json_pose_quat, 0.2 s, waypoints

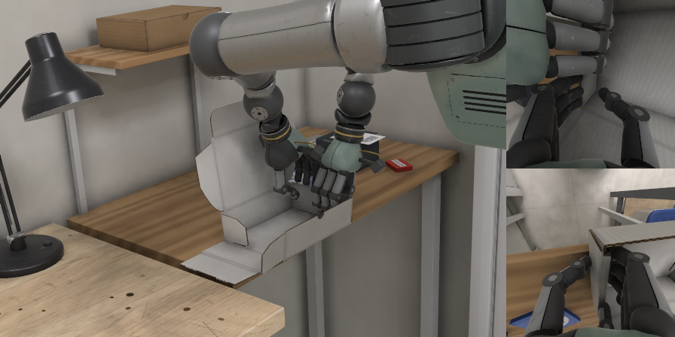R 518 -191 24, 12 19 -97, -3 98 19, 4, tips 0 -6 144, 23 17 146, 0 16 146, -23 15 146. L 583 -161 71, 4 -48 -88, 5 88 -47, 22, tips 0 21 145, 23 -21 148, 0 -18 146, -23 -20 147. Base. Camera -353 1012 616, 64 -70 -32, -75 -66 -6
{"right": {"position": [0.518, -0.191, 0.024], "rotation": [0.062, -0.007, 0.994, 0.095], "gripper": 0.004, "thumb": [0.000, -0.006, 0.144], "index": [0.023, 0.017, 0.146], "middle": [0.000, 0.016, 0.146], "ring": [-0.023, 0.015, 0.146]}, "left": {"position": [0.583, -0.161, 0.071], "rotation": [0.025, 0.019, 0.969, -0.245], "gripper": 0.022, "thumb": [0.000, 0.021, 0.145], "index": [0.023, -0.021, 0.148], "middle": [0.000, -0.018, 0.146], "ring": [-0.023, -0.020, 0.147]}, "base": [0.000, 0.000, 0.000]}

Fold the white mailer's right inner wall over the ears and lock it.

{"right": {"position": [0.518, -0.192, 0.025], "rotation": [0.062, -0.006, 0.994, 0.094], "gripper": 0.000, "thumb": [0.000, 0.018, 0.128], "index": [0.023, 0.003, 0.140], "middle": [0.000, 0.001, 0.140], "ring": [-0.023, 0.000, 0.139]}, "left": {"position": [0.581, -0.139, 0.091], "rotation": [0.027, 0.020, 0.970, -0.242], "gripper": 0.018, "thumb": [0.000, 0.022, 0.145], "index": [0.023, -0.008, 0.144], "middle": [0.000, -0.014, 0.145], "ring": [-0.023, -0.020, 0.146]}}
